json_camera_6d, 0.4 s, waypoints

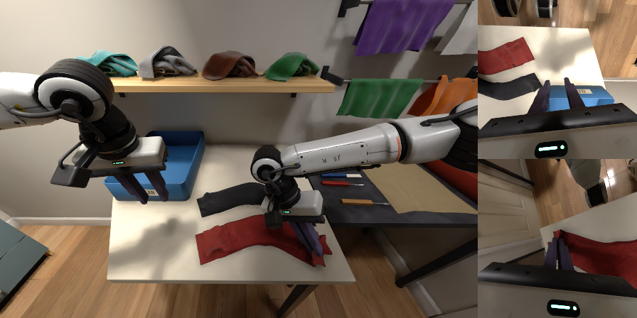R 188 222 394, 51 82 28, -72 22 66, 5. L -206 91 389, -3 68 73, -99 10 -13, 36. Base. Head 0 38. Camera 451, 0 -79 -61
{"right": {"position": [0.188, 0.222, 0.394], "rotation": [-0.476, 0.535, -0.698, -0.719, 0.220, 0.659], "gripper": 0.005}, "left": {"position": [-0.206, 0.091, 0.389], "rotation": [0.161, 0.728, -0.666, -0.986, 0.096, -0.134], "gripper": 0.036}, "base": [0.000, 0.000, 0.000], "head": [-0.002, 0.659]}

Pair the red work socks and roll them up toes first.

{"right": {"position": [0.170, 0.215, 0.402], "rotation": [-0.479, 0.534, -0.697, -0.573, 0.411, 0.709], "gripper": 0.005}, "left": {"position": [-0.206, 0.092, 0.389], "rotation": [0.161, 0.728, -0.667, -0.986, 0.097, -0.133], "gripper": 0.036}, "base": [0.000, 0.000, 0.000], "head": [-0.003, 0.659]}
